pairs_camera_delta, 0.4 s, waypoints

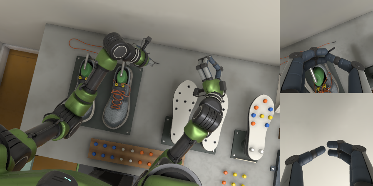R 247 -131 1130, -12 -97 19, -75 -4 -66, 3, tips 0 -11 130, 12 10 131, -12 10 131. L 16 -158 1293, 20 -18 96, 78 62 -4, 0, tips 0 5 129, 12 -6 131, -12 -4 130. Base. Camera 1452, -1 -13 -99

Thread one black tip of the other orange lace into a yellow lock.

R: position x=+0 y=+0 z=+0 rotation rx=+0.0 ry=+0.0 rz=+0.0 grip=-1 thumb thumb_x=+0 thumb_y=+0 thumb_z=+0 index index_x=+0 index_y=+0 index_z=+0 middle middle_x=+0 middle_y=+0 middle_z=+0 | L: position x=-52 y=-33 z=-117 rotation rx=+7.2 ry=+9.4 rz=-12.8 thumb thumb_x=+0 thumb_y=-3 thumb_z=-2 index index_x=+0 index_y=+3 index_z=-2 middle middle_x=+0 middle_y=+1 middle_z=-1 | base forward=+0 left=+0 turn_left=+0.0
